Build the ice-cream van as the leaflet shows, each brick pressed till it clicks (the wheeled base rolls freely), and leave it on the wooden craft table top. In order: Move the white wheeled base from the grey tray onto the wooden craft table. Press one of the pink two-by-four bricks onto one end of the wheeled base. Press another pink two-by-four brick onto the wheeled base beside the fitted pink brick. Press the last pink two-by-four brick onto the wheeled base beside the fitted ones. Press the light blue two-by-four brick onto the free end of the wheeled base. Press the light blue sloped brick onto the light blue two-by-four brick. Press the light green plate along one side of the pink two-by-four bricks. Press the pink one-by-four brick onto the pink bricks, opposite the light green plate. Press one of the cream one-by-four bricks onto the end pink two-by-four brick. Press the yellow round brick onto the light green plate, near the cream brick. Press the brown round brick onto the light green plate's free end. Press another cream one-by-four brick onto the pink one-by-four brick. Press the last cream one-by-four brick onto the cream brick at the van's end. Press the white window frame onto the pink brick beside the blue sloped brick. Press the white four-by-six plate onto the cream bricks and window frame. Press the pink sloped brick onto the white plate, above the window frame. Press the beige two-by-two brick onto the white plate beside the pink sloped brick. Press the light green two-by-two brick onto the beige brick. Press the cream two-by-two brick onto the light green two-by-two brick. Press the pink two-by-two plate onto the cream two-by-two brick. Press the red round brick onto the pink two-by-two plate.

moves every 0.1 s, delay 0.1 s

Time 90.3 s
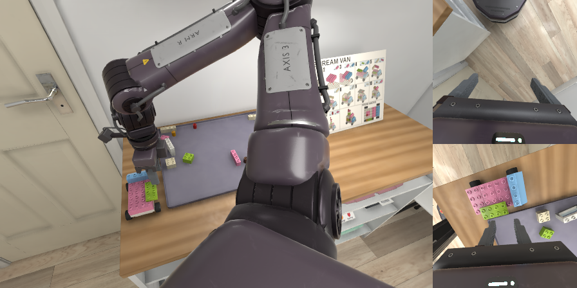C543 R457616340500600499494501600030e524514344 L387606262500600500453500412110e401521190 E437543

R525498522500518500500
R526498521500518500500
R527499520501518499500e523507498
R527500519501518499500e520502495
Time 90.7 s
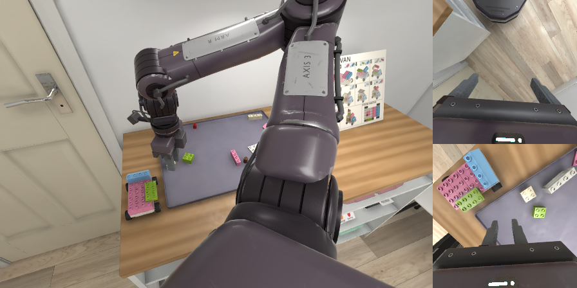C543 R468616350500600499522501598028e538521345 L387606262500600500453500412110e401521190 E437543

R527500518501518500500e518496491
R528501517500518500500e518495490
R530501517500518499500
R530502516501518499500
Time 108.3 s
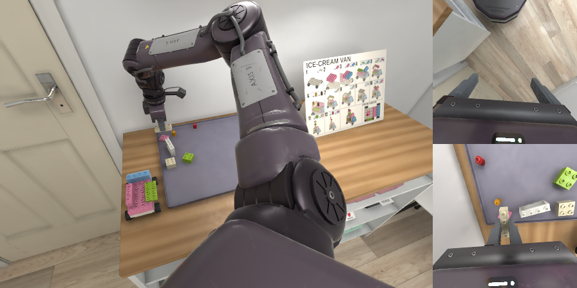C543 R448620397496599514523514404015e511529351 L387606262500600500453500412110e401521190 E437543

R501487446497499499500
R500489445497499499500
R500491445497499499500e504489495
R500492445497499499500e501489495
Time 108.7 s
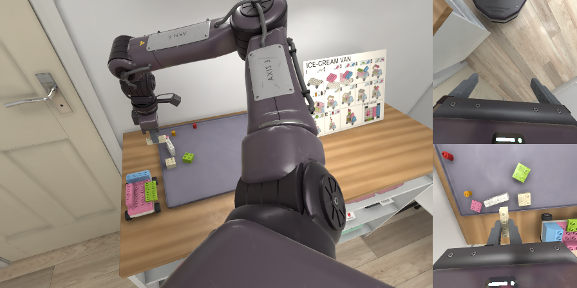C543 R447614374497599510525510404015e519525350 L387606262500600500453500412110e401521190 E437543

R500494445497499499500
R500495445497499499500
R500496445497499499500
R500498445497499500500
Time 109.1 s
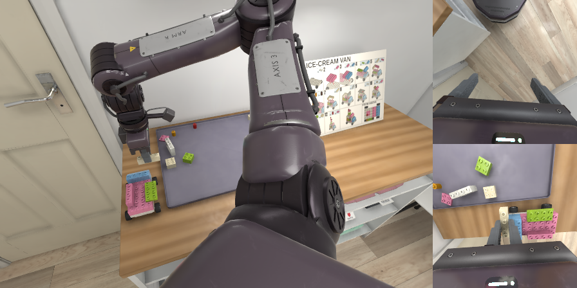C543 R447612350499600506526506404015e520521348 L387606262500600500453500412110e401521190 E437543

R500499445497499500500
R500501448497499499500
R500503454497499499500
R500506465497499499500
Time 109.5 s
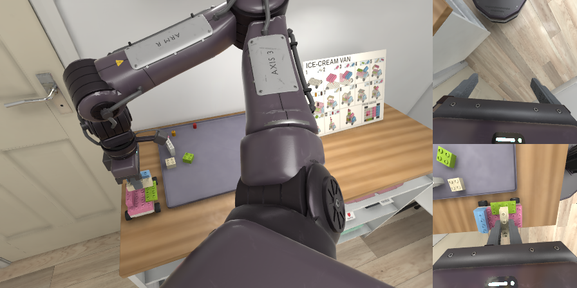C543 R447613325499600502528502404015e514518346 L387606262500600500453500412110e401521191 E437543

R500506478
R500504489
hold
R501499499
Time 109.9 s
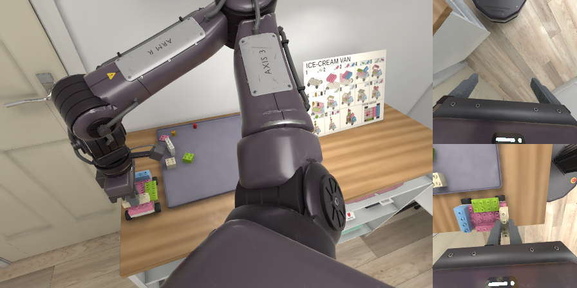C543 R447615319500600501528501404015e511517345 L387606262500600500453500412110e401521190 E437543

hold
hold
R500500500
R500504500505500502500
R500508501509500504500
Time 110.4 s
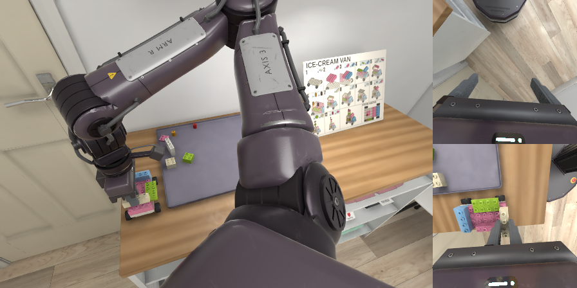C543 R447615319500600500528500404015e511518345 L387606262500600500453500412110e401521190 E437543

R500508500507500503500
R500508500
R500507500
R500505501
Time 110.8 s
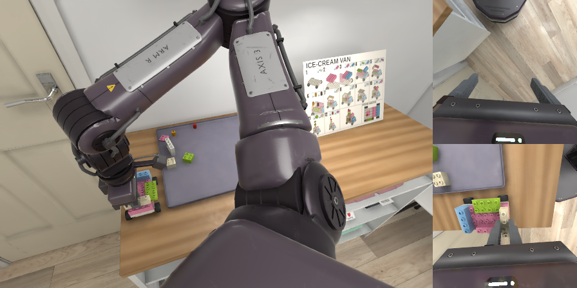C543 R446619320497599509528510405015e508517345 L387606262500600500453500412110e401521191 E437543

R501504501
R501503501
R500502500
R500502500
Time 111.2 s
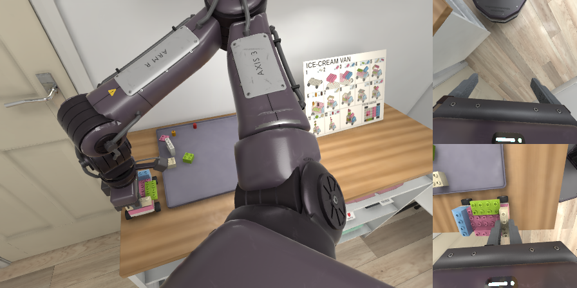C543 R446621321496599509528510405015e507518345 L387606262500600500453500412110e401521190 E437543

R500502500
R500503500
hold
hold
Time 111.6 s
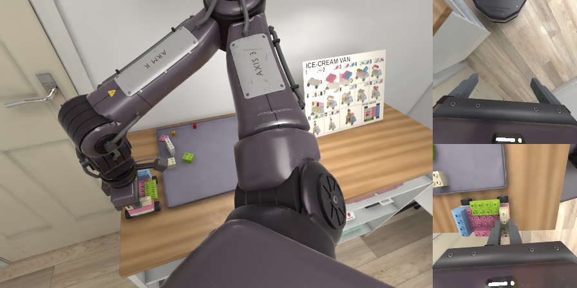C543 R446621321496599510528510405015e507518345 L387606262500600500453500412110e401521191 E437543

hold
hold
hold
hold
